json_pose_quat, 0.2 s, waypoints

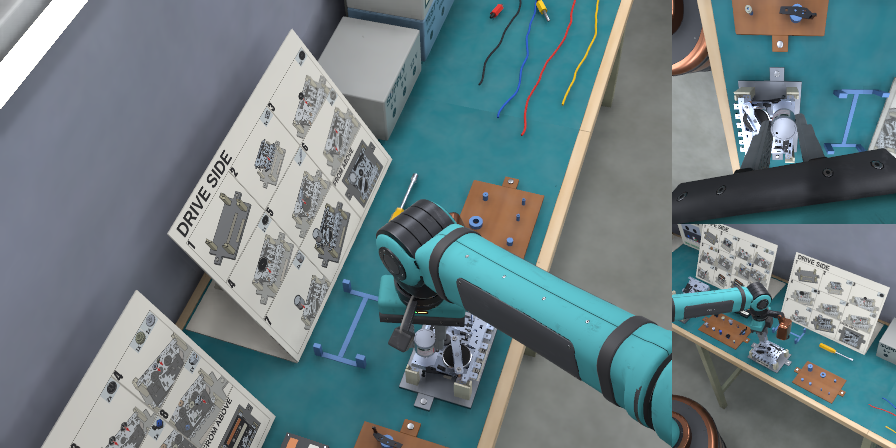R 607 -105 875, 0 0 -100, 85 53 0, 29. Camera 178 419 2014, 45 -42 -79, -77 -63 -10
{"arm": {"position": [0.607, -0.105, 0.875], "rotation": [0.001, 0.484, 0.875, 0.000], "gripper": 0.029}}

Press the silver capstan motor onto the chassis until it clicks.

{"arm": {"position": [0.607, -0.104, 0.860], "rotation": [-0.002, 0.481, 0.877, -0.001], "gripper": 0.023}}
